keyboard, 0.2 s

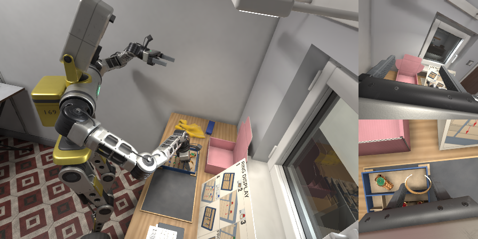R 158 839 718, 35 94 -3, -5 -2 -100, 60. L -10 373 990, 94 7 -34, -32 -14 -94, 110. Base. Camera 903, 7 60 80, 99 -12 0

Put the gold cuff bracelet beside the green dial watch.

R> d9 f5 w17 q5 x7
